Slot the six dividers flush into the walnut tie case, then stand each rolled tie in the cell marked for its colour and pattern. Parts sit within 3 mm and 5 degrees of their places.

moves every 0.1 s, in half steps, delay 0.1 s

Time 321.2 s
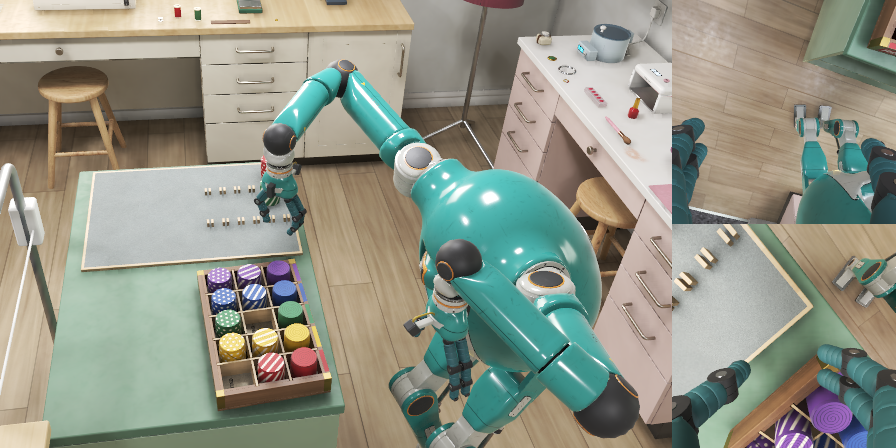C539 R479786600501600499588498452056t500463645i512536647m488536647e520721664 L557752462499600501456499590126t500575645i512426647m488426647e610720415

R479500604e563494529
R479500604
R480502605503498500500
R482500604
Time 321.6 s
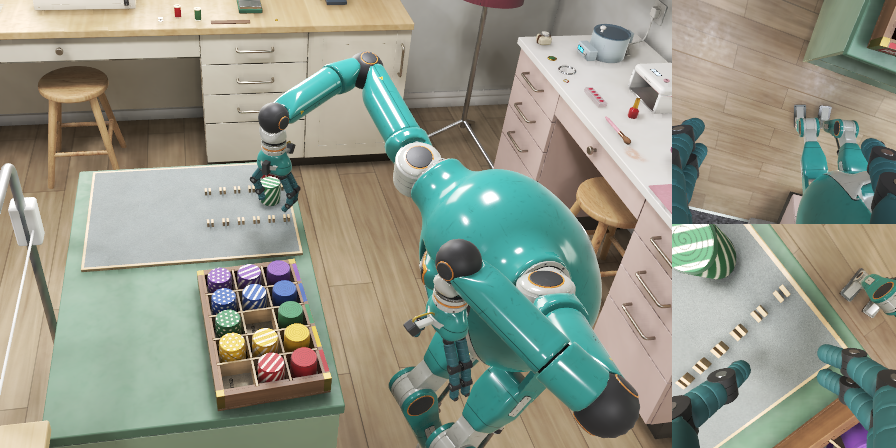C539 R475786623502600498588498453056t500463645i512536647m488536647e533719669 L557752462499600501456499590126t500575645i512426647m488426647e610720415

R480502603
R481502597e525500507
R482500584e517504506
R486500565
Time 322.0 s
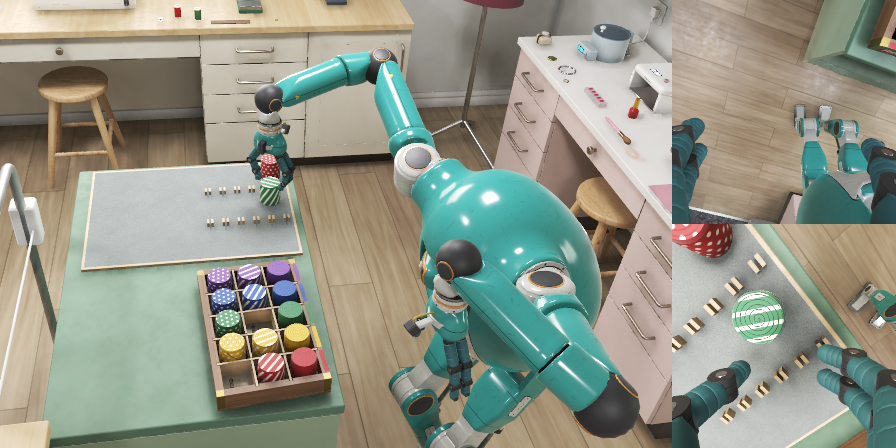C539 R471787644502600499589498454056t500463645i512536647m488536647e539719671 L557752462499600501456499590126t500575645i512426647m488426647e610720415

R494500535
hold
R500500500500498500500
R499500499
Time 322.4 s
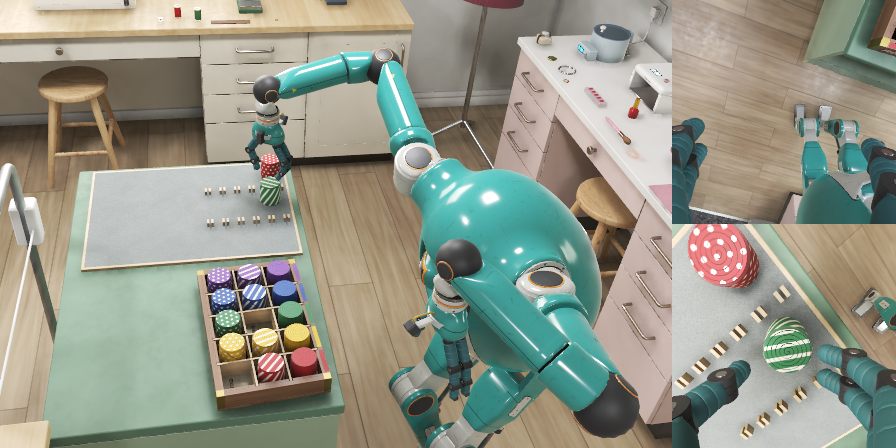C539 R470787651501600499589498454056t500463645i512536647m488536647e540719671 L557752462499600501456499590126t500575645i512426647m488426647e610720415

hold
hold
R500504500t500499500m500501500
R504522499t500495500i500505500m500505500
